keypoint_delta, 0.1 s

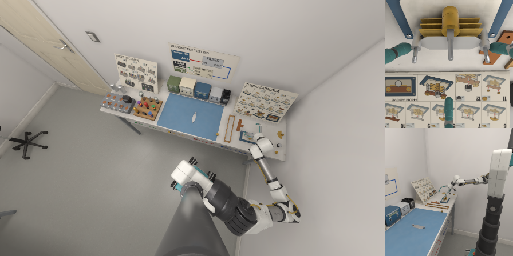R 519 1027 372, 19 76 62, -72 -32 62, 122, tips 0 -69 199, 62 38 199, -52 30 200. Base. Camera 1104, 0 93 36, 100 0 0

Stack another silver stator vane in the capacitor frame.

R499492499511504491491495509t500493500i507503500m489507500 B500500500
